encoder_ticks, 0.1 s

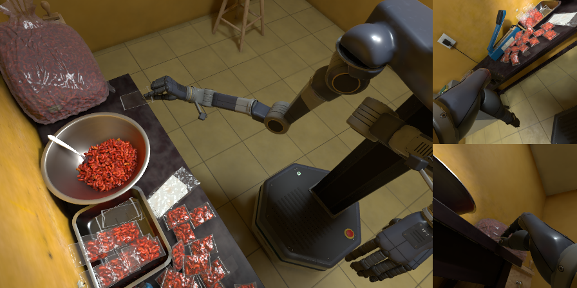R joints 57 25 5 47 134 -59 -134, 497 -621 752, 92 -34 -21, 19 -7 98, 0, tips 14 40 126, 16 55 127, 6 44 70, -10 41 63, -21 40 57. L joints -86 81 46 142 -89 -102 -49, 305 135 928, 0 0 -100, -100 0 0, 96, tips 15 12 123, 21 -106 124, 4 -106 125, -13 -107 122, -28 -104 102. Torso joints 422. Camera 680 16 1520, -32 -39 -86, -84 54 7
2698,2333,2110,2577,3572,1375,527,0,14,40,126,16,55,127,6,44,70,-10,41,63,-21,40,57,1070,2966,2570,3668,1033,890,1487,96,15,12,123,21,-106,124,4,-106,125,-13,-107,122,-28,-104,102,422

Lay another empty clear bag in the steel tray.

2698,2333,2110,2577,3572,1375,527,0,15,51,124,17,49,125,6,44,70,-10,41,63,-21,40,57,1070,2966,2570,3668,1033,890,1487,96,15,12,123,21,-106,124,4,-106,125,-13,-107,122,-28,-104,102,422
